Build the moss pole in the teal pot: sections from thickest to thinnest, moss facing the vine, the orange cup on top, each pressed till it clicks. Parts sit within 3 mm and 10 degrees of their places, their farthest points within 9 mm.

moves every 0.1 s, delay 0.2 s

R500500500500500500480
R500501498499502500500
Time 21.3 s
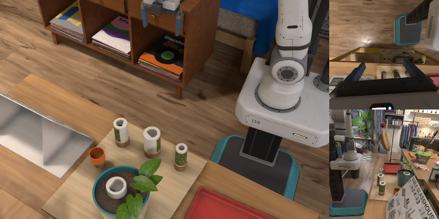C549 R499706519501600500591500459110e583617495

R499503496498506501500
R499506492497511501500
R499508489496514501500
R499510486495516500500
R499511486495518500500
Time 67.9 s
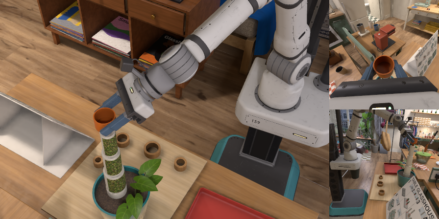C549 R463680393423558475468499595051e577621466

R500501500
R500500500
R500501500
R500503500
R500507500
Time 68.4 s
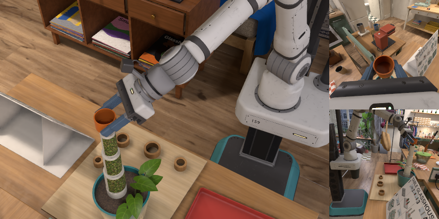C549 R463681393423558475468499595051e577621466

R499510500
R499511500500500499500
R500511500501500498500
R500512500501501498500
R499517500502501498500
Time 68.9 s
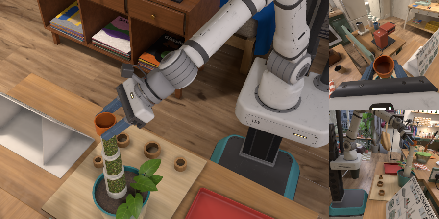C549 R463684393423559475468499595051e576621465

R499520500502501497500
R498521500502501496500
R498521500
R499513500502500497500
R499505500501500499500
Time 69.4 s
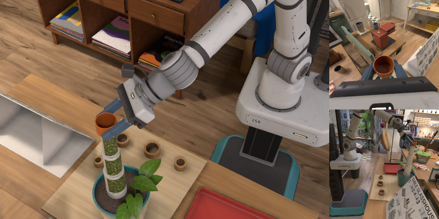C549 R463685393423558475468499595051e576621464

R499500500500500499500
R499497500
R500496500500500500500
hold
R500496500
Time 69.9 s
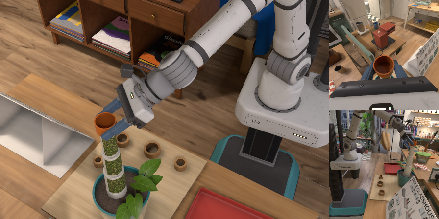C549 R463685393423559475468499595051e576621465

hold
R500496500500500500518
R500497500
R501498500
R501502501500500500500
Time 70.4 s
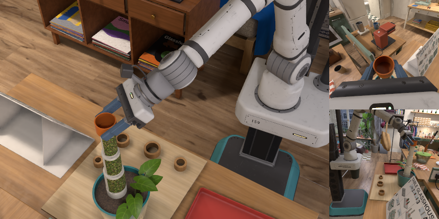C549 R463684393423559475468499595056e576621465

R502500501500500500521
R507493503
R514486505
R523477507
R529470509
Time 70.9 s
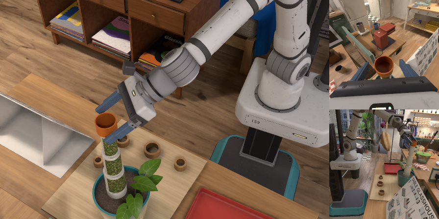C549 R465682394423559475468499595090e577621466

R531467510
R530470510
R523476507
R516483505
R508492503
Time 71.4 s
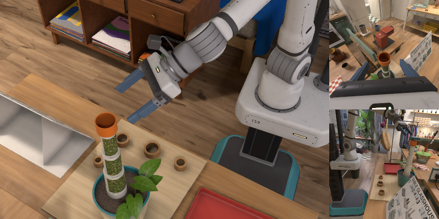C549 R479668398423558474468499595090e590616475

hold
R500500500
hold
hold
hold
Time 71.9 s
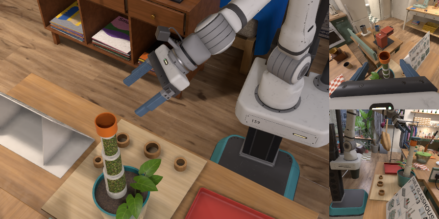C549 R482665399423559475468499595090e593615478

hold
hold
hold
hold
hold
